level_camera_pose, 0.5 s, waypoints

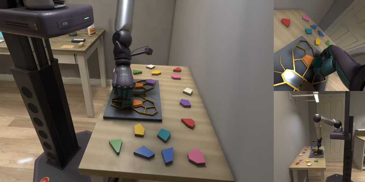R -29 399 555, 0 100 0, 9 0 -100, 22, tips 15 20 125, 15 70 125, 7 44 63, -10 42 56, -22 42 51. Base. Camera 444, 1 54 84, 100 -2 0
R493600389500600500509500400022t500500500i500500500m500500500r500500500l500500500 B500500500

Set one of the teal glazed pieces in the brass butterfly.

R493602389500600500509500400007t500509499i501492499r500499500l501499501 B501500500
